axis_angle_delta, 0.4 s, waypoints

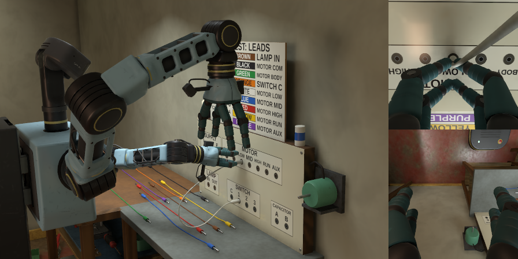R 316 -419 445, 0 0 -100, 0 100 0, 112, tips 19 -66 131, 19 66 131, -19 66 131, -19 -66 131. L 659 87 234, 98 -1 -22, 1 100 0, 1, tips 18 8 130, 19 -9 130, -19 -6 130, -19 4 130. Base. Camera -242 -1355 691, 45 87 -20, 88 -47 -3

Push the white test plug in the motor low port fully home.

right position: 0.5 -0.1 -0.2; rotation: -0.12 0.99 0.08 0.2; middle: 0.0 0.0 0.0
left position: -0.2 0.0 -0.1; rotation: 0.47 -0.78 0.41 0.4; gripper: 2.1; thumb: 0.0 1.2 0.2; index: 0.0 -1.0 0.1; middle: 0.0 -1.4 0.1; ring: 0.0 1.5 0.1
base: 0.0 0.0 0.0
